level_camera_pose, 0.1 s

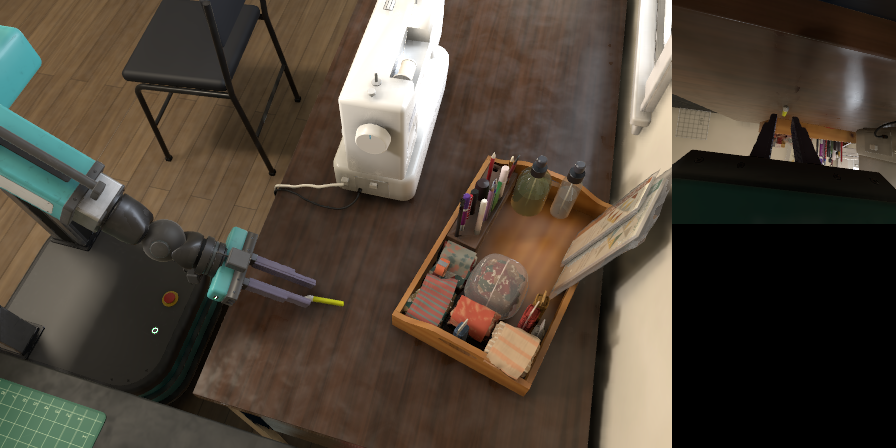R -151 947 413, 86 48 -19, 22 -1 97, 27. Camera 981, -9 86 50, 100 10 0
R462737353586548481522499597027

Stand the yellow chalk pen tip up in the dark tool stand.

R462739353587546480522499597024
